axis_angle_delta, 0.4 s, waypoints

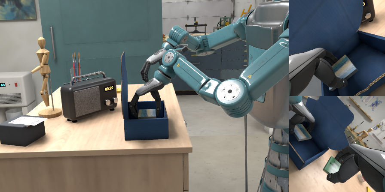R 508 -190 152, 8 2 -100, 97 22 9, 51, tips 15 12 125, 21 77 125, 4 78 125. L 548 38 75, 1 0 -100, -100 1 -1, 60, tips 15 -8 124, 21 -83 126, 4 -83 125. Base. Camera 550 1174 439, 0 -97 -25, -100 1 -4

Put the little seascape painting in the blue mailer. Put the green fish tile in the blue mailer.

right position: 0.8 -0.8 -0.3; rotation: -0.07 0.55 -0.83 3.2; gripper: 3.6; thumb: 0.1 1.3 -0.1; index: 0.0 -0.8 -0.1; middle: 0.0 -0.4 -0.1
left position: 0.1 0.1 -5.1; rotation: -0.82 -0.51 -0.27 0.4; gripper: 4.5; thumb: 0.0 -1.1 0.0; index: 0.0 0.6 0.0; middle: 0.0 0.5 0.0
base: 0.0 0.0 0.0
